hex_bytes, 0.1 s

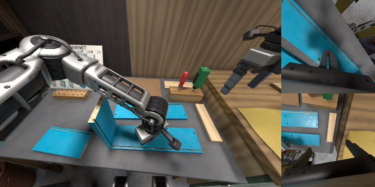R 330 201 239, 0 100 0, 97 0 26, 110. L 39 417 151, 0 100 0, -86 0 -51, 6. Base. Head 0 44. Camera 462, 0 70 72, 100 0 0

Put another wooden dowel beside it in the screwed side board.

8008008008008008000007FD7FD80D800800800FF9800800800800800
